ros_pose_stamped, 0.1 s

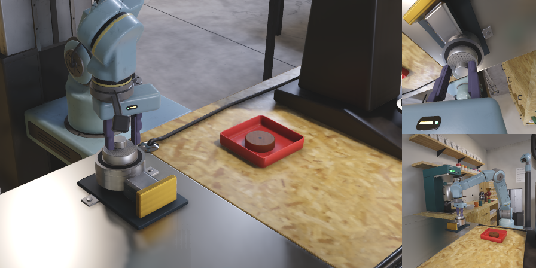R 476 -273 1018, -1 -1 -100, -30 -95 2, 34. Camera 1244 -851 1597, -60 62 -51, 70 71 3
pose: {position: {x: 0.4765, y: -0.2726, z: 1.0179}, orientation: {x: 0.988, y: -0.153, z: -0.006, w: 0.008}}
gripper: {position: 0.0344}

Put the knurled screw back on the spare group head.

pose: {position: {x: 0.4757, y: -0.2724, z: 1.0178}, orientation: {x: 0.989, y: -0.149, z: -0.005, w: 0.007}}
gripper: {position: 0.0356}
